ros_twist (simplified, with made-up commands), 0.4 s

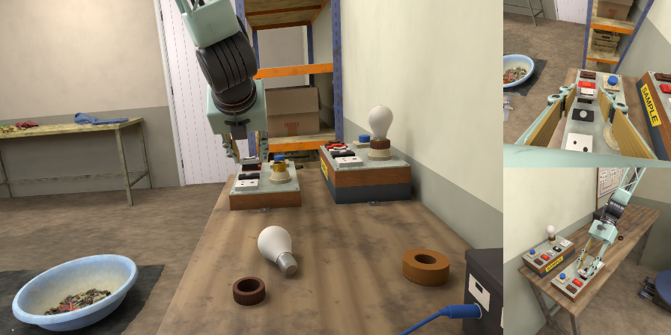R 552 836 103, 0 76 -65, 100 1 0, 52. Base. Camera 636 -70 294, -8 97 -25, 99 6 -9

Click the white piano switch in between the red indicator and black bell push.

twist: {linear: {x: -0.001, y: 0.000, z: -0.009}, angular: {x: 0.01, y: -0.01, z: -0.01}}
gripper: {position: 0.043}
cmd_vel: {linear: {x: 0.000, y: 0.000}, angular: {z: 0.000}}
